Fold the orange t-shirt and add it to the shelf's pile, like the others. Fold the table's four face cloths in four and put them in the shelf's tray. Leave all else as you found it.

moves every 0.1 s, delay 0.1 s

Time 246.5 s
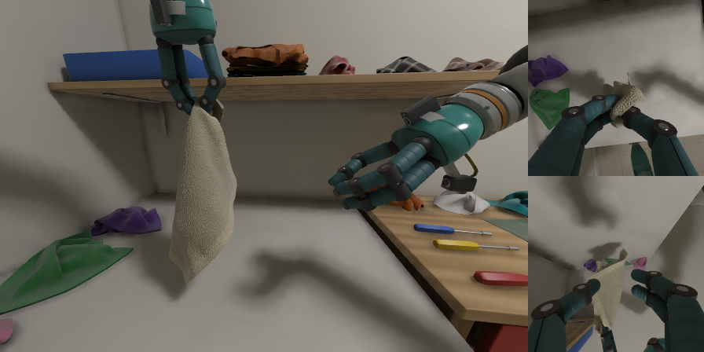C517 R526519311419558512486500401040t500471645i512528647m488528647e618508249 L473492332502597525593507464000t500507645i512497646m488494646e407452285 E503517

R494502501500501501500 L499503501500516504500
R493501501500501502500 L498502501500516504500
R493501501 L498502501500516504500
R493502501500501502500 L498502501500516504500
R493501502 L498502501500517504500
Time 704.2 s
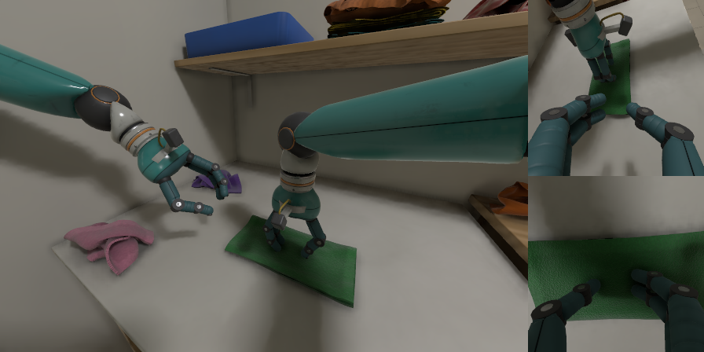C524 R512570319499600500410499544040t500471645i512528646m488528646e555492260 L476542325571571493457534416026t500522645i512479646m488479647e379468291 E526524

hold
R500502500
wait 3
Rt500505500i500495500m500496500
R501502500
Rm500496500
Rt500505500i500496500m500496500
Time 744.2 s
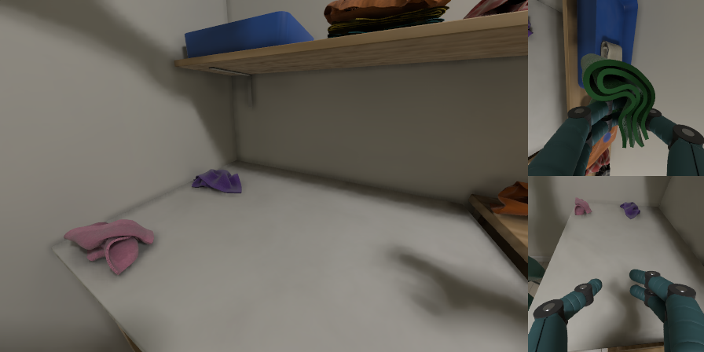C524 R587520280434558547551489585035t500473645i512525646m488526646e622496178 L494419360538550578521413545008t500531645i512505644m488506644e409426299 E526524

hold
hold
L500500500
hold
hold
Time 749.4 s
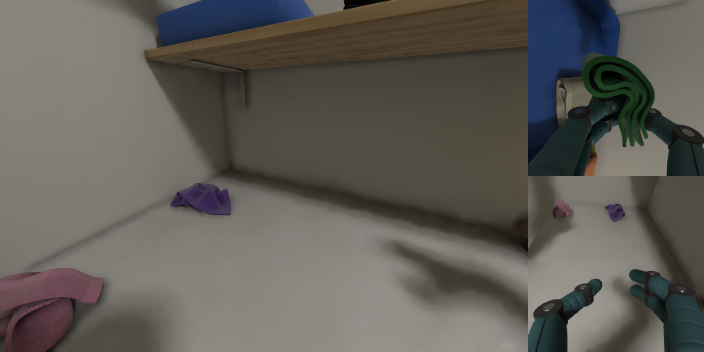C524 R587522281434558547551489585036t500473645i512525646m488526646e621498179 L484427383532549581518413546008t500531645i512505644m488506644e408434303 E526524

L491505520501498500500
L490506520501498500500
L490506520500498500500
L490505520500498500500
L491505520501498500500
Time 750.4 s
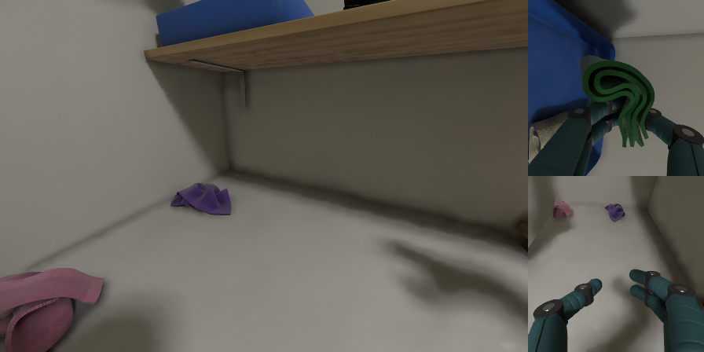C524 R587522281434558547551489585036t500473645i512525646m488526646e621498179 L474432403527549583515413546008t500531645i512505644m488506644e412437306 E526524

hold
hold
hold
hold
hold
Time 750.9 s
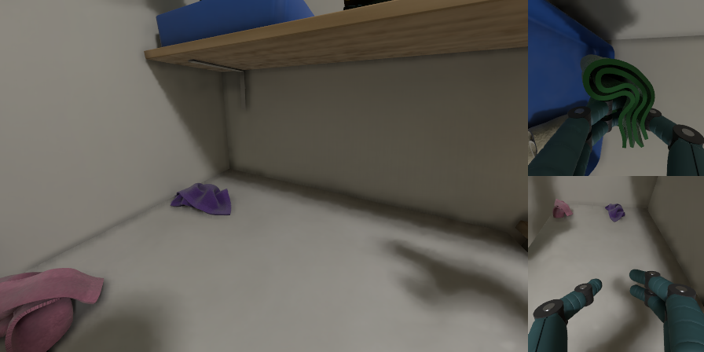C524 R587522281434558547551489585036t500473645i512525646m488526646e621498179 L474432404527549583515413546008t500531645i512505644m488506644e412437306 E526524

L500500500
hold
hold
hold
hold
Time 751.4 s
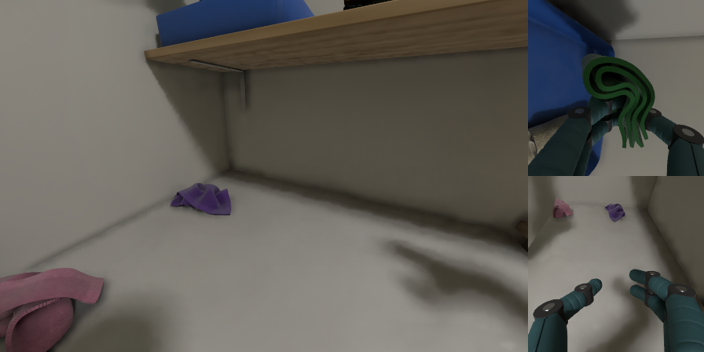C524 R587522281434558547551489585036t500473645i512525646m488526646e621498179 L474432404527548583515413546008t500531645i512505644m488506644e412437306 E526524

hold
hold
hold
hold
hold
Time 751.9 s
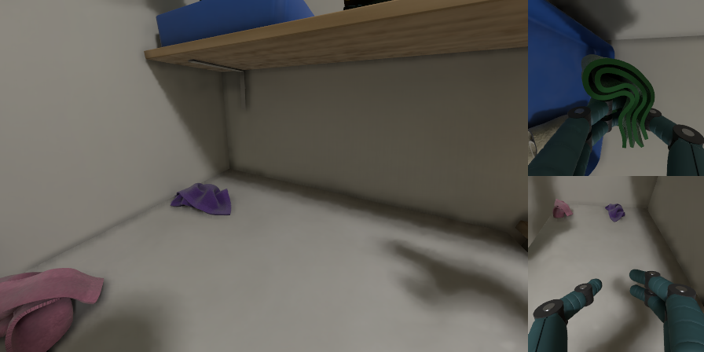C524 R587522281434558547551489585036t500473645i512525646m488526646e621498179 L474432404527549583515413546008t500531645i512505644m488506644e412437306 E526524

hold
hold
hold
hold
hold
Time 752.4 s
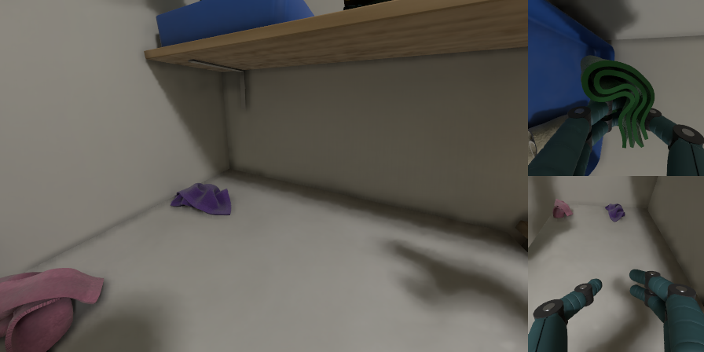C524 R587522281434558547551489585036t500473645i512525646m488526646e621498179 L474432404527549583515413546008t500531645i512505644m488506644e412437306 E526524

hold
hold
hold
hold
L500502502
L499505505
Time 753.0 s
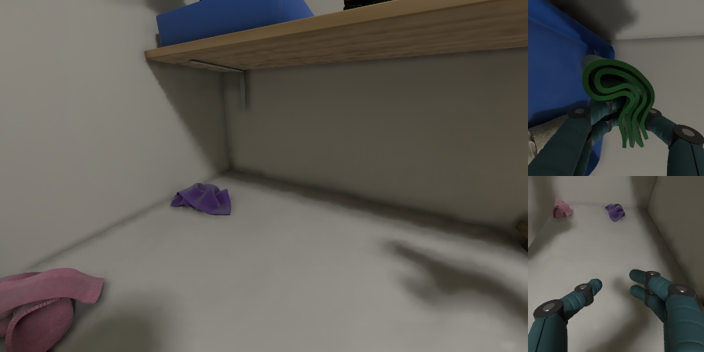C524 R587522281434558547551489585036t500473645i512525646m488526646e621498179 L474433404527548583515413546008t500531645i512505644m488506644e412437306 E526524

L499510509
L499512512
L499513513499499501500
L499513513
L499513512
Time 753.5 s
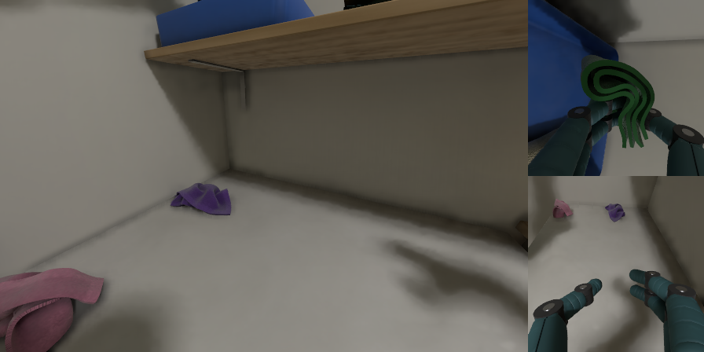C524 R587522281434558547551489585036t500473645i512525646m488526646e621498179 L473439410526550583515413547008t500531645i512505644m488506644e415440308 E526524

L498513513
L498513513
L499512512
L499509509500500500500
L499507506
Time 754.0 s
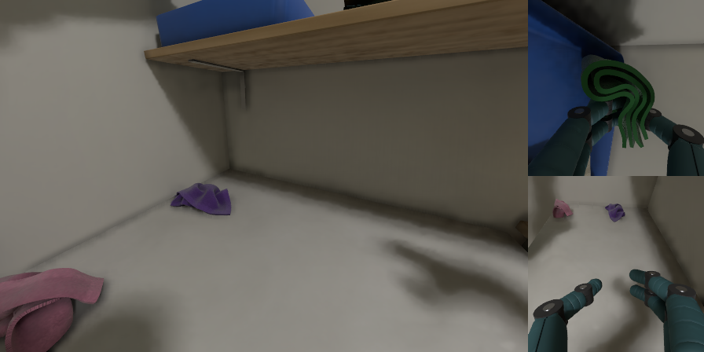C524 R587522281434558547551489585036t500473645i512525646m488526646e621498179 L472446417526550583515413547008t500531645i512505644m488506644e418443310 E526524

L499503503
L500501501
hold
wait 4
L500501499499500500500
L500503498498500501500
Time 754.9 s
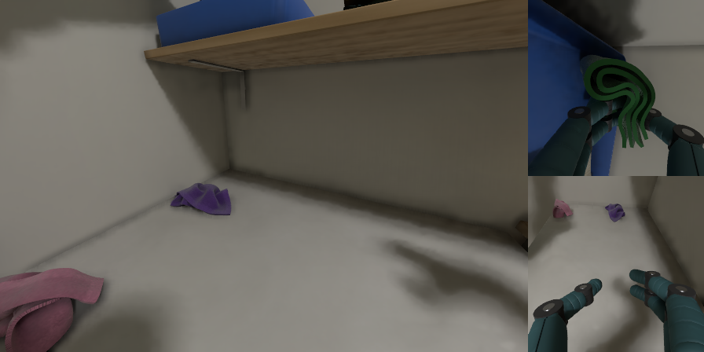C524 R587522281434558547551489585036t500473645i512525646m488526646e621498179 L472447417526550582515414548008t500531645i512505644m488506644e419444310 E526524

L500504498498500501500
L499504497498500500500
L499505497498500500500
L499505497498500501500
L500505497498500501500
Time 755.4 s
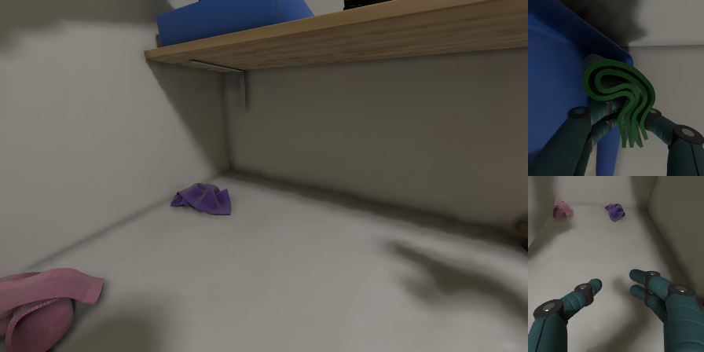C524 R587522281434558547551489585036t500473645i512525646m488526646e621498179 L472449416525554580516416551008t500531645i512505644m488506644e418444310 E526524

L500504497498500501500
L500504497498500501500
L500504497498500501500
L500505497497500500500
L500505496497500500500
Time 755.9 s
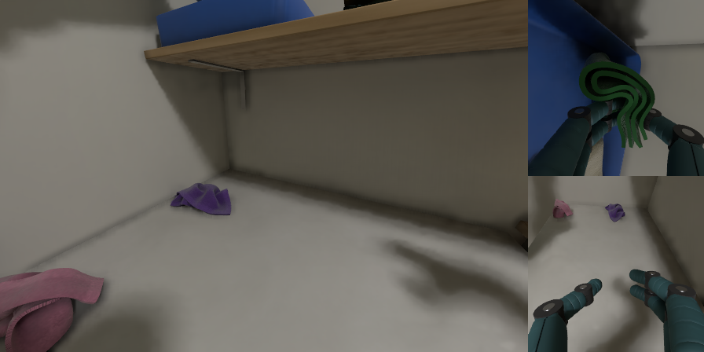C524 R587522281434558547551489585036t500473645i512525646m488526646e621498179 L472452414525557578517418555008t500531645i512505644m488506644e418444310 E526524

L501504496498500501500
L501504496498500501500
L501504497498501501500
L500504497498500501500
L499504497498500500500
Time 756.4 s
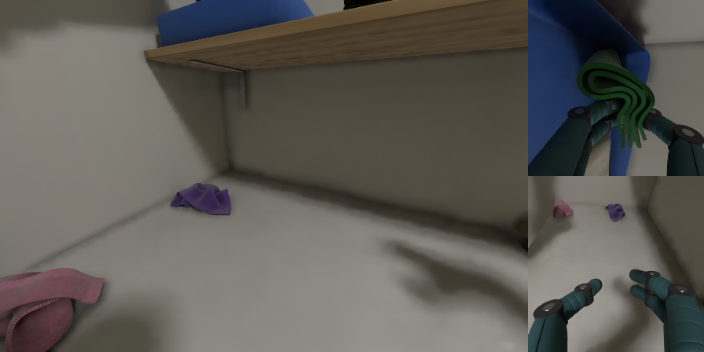C524 R587522281434558547551489585036t500473645i512525646m488526646e621498179 L472454412524561576519421558008t500531644i512505644m488506644e417444310 E526524

L500504496498500500500
L500504496497500501500
L501504496
L502504496498500501500
L501504496497500501500
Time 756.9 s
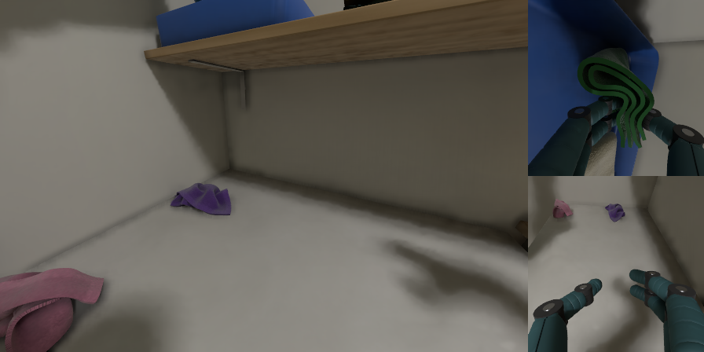C524 R587522281434558547551489585036t500473645i512525646m488526646e621498179 L472457410523564573520423561008t500531644i512505644m488506644e417444310 E526524

L501503496
L501503496498500500500
L500504496497500501500
L501503496
L501503496498500501500
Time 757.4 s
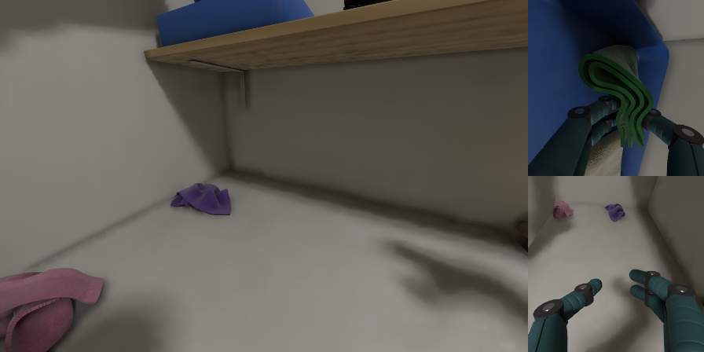C524 R587522281434558547551489585036t500473645i512525646m488526646e621498179 L473458408523567570520426564008t500531644i512505644m488505644e417444310 E526524

L500504496498500501500
L501503496498500501500
L501503496497500501500
L502503495
L502503495498500500500
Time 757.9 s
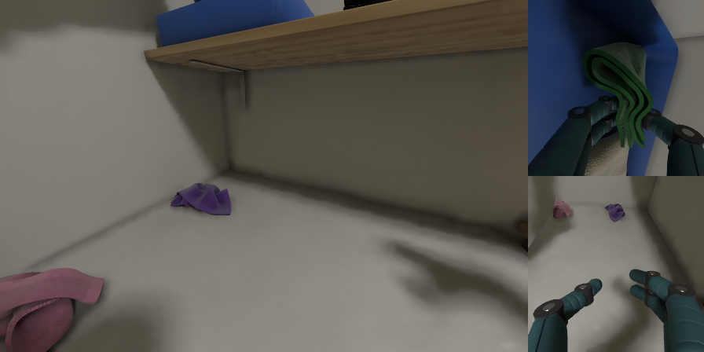C524 R587522281434558547551489585036t500473645i512525646m488526646e621498179 L473460405522570568522429567008t500530644i512505644m488505644e417444310 E526524

L501503496498500500500
L501503496498500501500
L501503496498500501500
L502502496498500501500
hold
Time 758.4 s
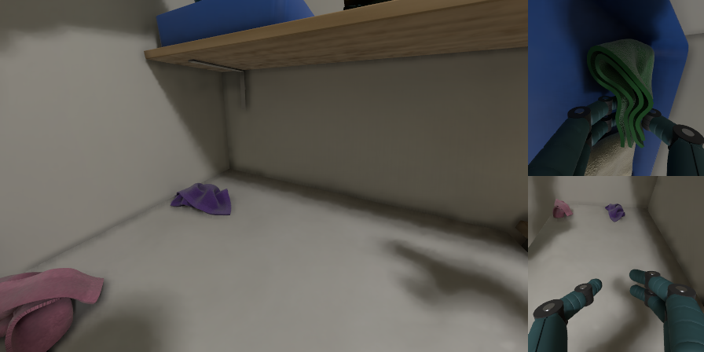C524 R587522281434558547551489585036t500473645i512525646m488526646e621498179 L474462403521573565522432570008t500530644i512505645m488505644e417444310 E526524

L500500499499500500500
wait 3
Li500503498
Li500495501m500495501
Lt500497500i500480502m500480502
Lt500497501i500473502m500473502
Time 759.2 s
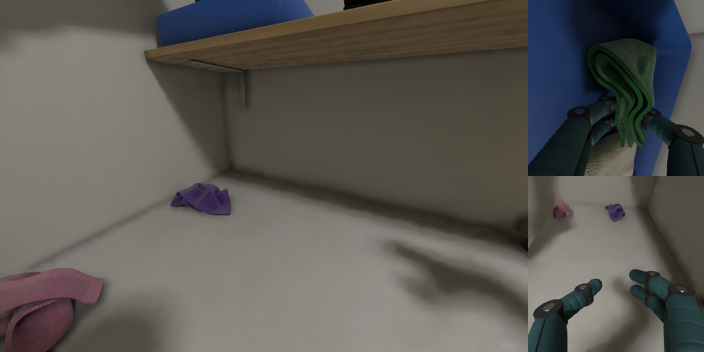C524 R587522281434558547551489585036t500473645i512525646m488526646e621498179 L474462403521574564522432570010t500530644i512502645m488503645e417444310 E526524

Li500474501m500473501
hold
Lm500491500
Li500497500m500497500
hold
